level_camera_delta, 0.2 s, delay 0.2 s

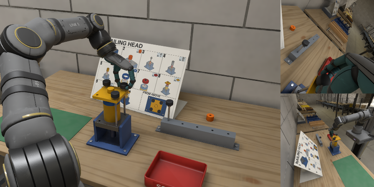R -53 385 782, -1 100 0, 90 0 -44, 21, tips 12 22 105, 20 55 106, 5 56 105. Base. Camera 605, 0 47 88, 100 0 0

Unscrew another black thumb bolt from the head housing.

R500499499500376500485t502516495i499490497m500493497
